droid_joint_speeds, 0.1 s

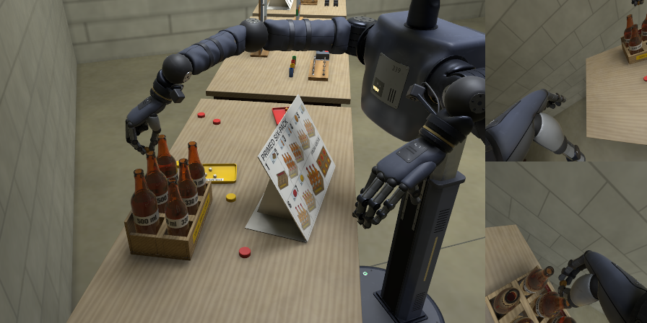R joints 94 16 -95 53 70 -62 47, 755 -113 305, -1 1 -100, 100 -6 -1, 7, tips 15 36 124, 24 57 125, 6 57 124, -10 43 55, -22 42 51. L joints 0 74 36 126 79 -96 26, 403 413 400, 0 0 -100, -100 0 0, 96, tips 15 12 123, 21 -106 124, 4 -106 125, -13 -107 122, -28 -104 102. Torso joints 800. Base. Camera 848 918 903, -27 -79 -54, -94 34 -2

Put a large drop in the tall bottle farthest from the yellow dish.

[-0.05, -0.50, 0.09, -0.86, 0.07, 0.00, -0.25, 1.00, 0.000, 0.000, 0.000, 0.000, 0.000, 0.000, 0.000, 0.000, 0.000, 0.000, 0.000, 0.000, 0.000, 0.000, 0.000, 0.00, 0.02, -0.01, 0.01, 0.01, 0.01, 0.02, 0.00, 0.000, 0.000, 0.000, 0.000, 0.000, 0.000, 0.000, 0.000, 0.000, 0.000, 0.000, 0.000, 0.000, 0.000, 0.000, 0.000, 0.000, 0.000, 0.00]
